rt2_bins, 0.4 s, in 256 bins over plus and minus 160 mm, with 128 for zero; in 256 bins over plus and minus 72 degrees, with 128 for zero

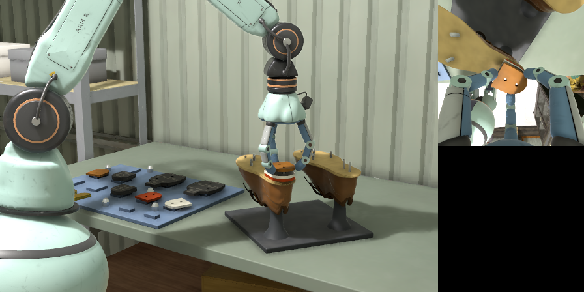R 323 -311 957, 0 0 -100, -56 -83 0, 51, tips 0 -34 146, 30 17 146, -29 16 146. Base. Camera -780 -982 1295, 78 59 -23, 60 -80 -1

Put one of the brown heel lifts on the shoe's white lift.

0 128 129 122 128 128 128 189 128 128 128 128 128 128 128 128 128 128 128 128
